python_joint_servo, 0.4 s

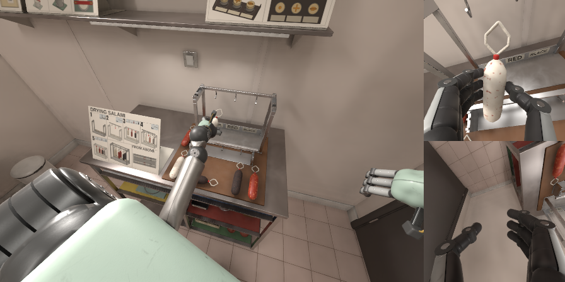R joints 129 51 -116 131 -72 -8 78, 526 -234 1197, 49 -1 -87, 1 100 -1, 45, tips 0 -32 145, 23 31 146, 0 31 147, -23 31 146. L joints 6 -1 10 110 16 -56 59, 654 384 1040, 81 28 -52, 13 -94 -30, 35, tips 0 27 144, 23 -26 146, 0 -26 146, -23 -26 146. Torso joints 860. Base. Camera 123 42 1587, 58 38 -72, 54 -84 0
right.servo_j([2.253, 0.890, -2.032, 2.286, -1.259, -0.137, 1.355])
right.gripper.move(0.045)
right.move_thumb(0.000, -0.032, 0.145)
right.move_index(0.023, 0.031, 0.146)
right.move_middle(0.000, 0.031, 0.147)
right.move_ring(-0.023, 0.031, 0.146)
left.servo_j([0.108, -0.010, 0.175, 1.925, 0.276, -0.984, 1.037])
left.gripper.move(0.035)
left.move_thumb(0.000, 0.027, 0.144)
left.move_index(0.023, -0.026, 0.146)
left.move_middle(0.000, -0.026, 0.146)
left.move_ring(-0.023, -0.026, 0.146)
torso.move(0.860)
base.move(0.000, 0.000, 0.000)

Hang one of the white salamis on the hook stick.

right.servo_j([2.254, 0.891, -2.032, 2.288, -1.260, -0.137, 1.356])
right.gripper.move(0.046)
right.move_thumb(0.000, -0.032, 0.144)
right.move_middle(0.000, 0.031, 0.146)
left.servo_j([0.210, -0.063, 0.335, 1.655, 0.037, -0.507, 1.325])
left.gripper.move(0.020)
left.move_thumb(0.000, 0.010, 0.139)
left.move_index(0.023, -0.016, 0.144)
left.move_middle(0.000, -0.016, 0.143)
left.move_ring(-0.023, -0.015, 0.143)
